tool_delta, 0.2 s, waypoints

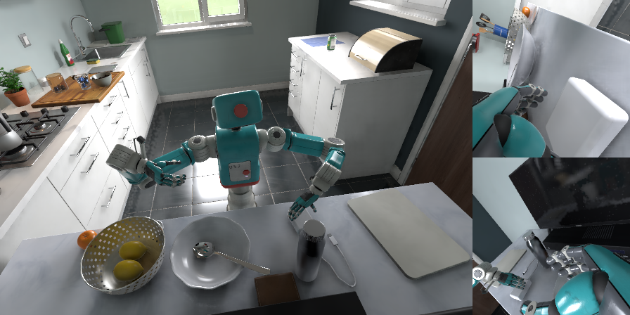R -184 431 510, 89 24 39, 36 16 -92, 44, tips 10 4 82, 14 58 83, 3 58 83, -9 58 80, -18 57 73. L 173 679 537, 0 97 -25, 96 7 26, 63, tips 9 15 77, 14 -77 78, 3 -77 78, -8 -77 76, -19 -74 64. Camera 1129, -4 62 79, 100 7 0

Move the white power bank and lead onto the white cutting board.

R501500501500500500501t500499500i499501500m499500500r500500500l500502499 L504501520500500500500t501498501i500502501m500502501r500501501l500500500
